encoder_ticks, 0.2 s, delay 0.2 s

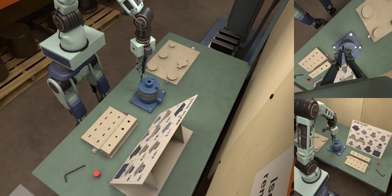R joints 8 15 16 121 -6 45 -144, 421 45 182, 0 0 -100, 40 92 0, 10. Torso joints 439. Base. Camera 809 -616 924, -29 55 -78, 86 51 4
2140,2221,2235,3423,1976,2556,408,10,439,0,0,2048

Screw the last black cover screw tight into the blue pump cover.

2138,2227,2234,3426,1973,2548,411,0,439,0,0,2048
